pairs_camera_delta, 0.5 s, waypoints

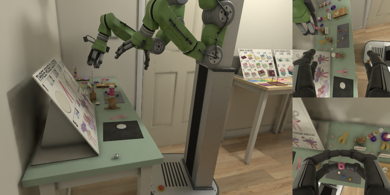R -293 -164 1000, -39 91 14, -43 -32 85, 0, tips 18 -8 131, 18 4 130, -18 15 130, -18 -15 130. L -67 -179 879, -44 61 65, 90 28 34, 126, tips 18 74 147, 18 -74 147, -18 -74 147, -18 74 147. Base. Camera 378, 4 -94 -33

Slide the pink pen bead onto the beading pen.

R: position x=-7 y=+1 z=-7 rotation rx=-0.5 ry=-1.4 rz=-0.2 thumb thumb_x=+0 thumb_y=+1 thumb_z=-1 index index_x=+0 index_y=-3 index_z=-2 middle middle_x=+0 middle_y=-3 middle_z=-1 ring ring_x=+0 ring_y=+3 ring_z=-1 | L: position x=+1 y=+0 z=+0 rotation rx=+0.0 ry=+0.0 rz=+0.1 | base forward=+0 left=+0 turn_left=+0.0
